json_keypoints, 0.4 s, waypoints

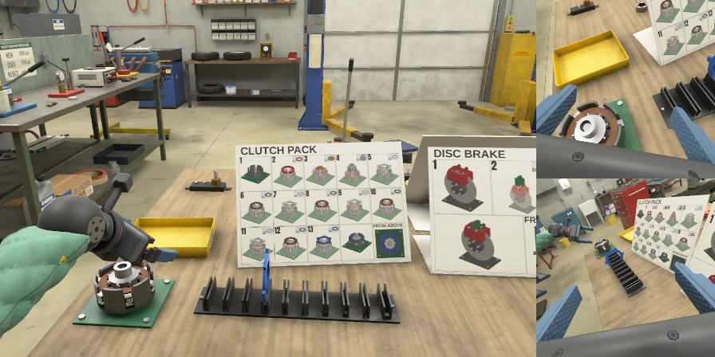R 702 -168 1122, 39 89 -22, 90 -42 -14, 110. L 785 608 973, 80 -26 -54, -48 -81 -32, 110. Base. Camera 61 390 1359, 94 -2 -35, -2 -100 -1
{"right": {"points": [655.4, -275.4, 1148.5, 644.0, -140.6, 1130.6, 760.4, -195.8, 1113.0]}, "left": {"points": [689.4, 638.4, 1038.3, 754.0, 554.8, 951.9, 816.6, 660.6, 994.1]}, "base": [0.0, 0.0, 0.000]}

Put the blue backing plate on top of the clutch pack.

{"right": {"points": [655.1, -275.7, 1148.5, 643.8, -140.9, 1130.6, 760.2, -196.1, 1113.1]}, "left": {"points": [687.8, 508.9, 1060.7, 725.3, 455.7, 940.7, 812.0, 526.4, 1006.9]}, "base": [-0.2, -0.2, 0.000]}
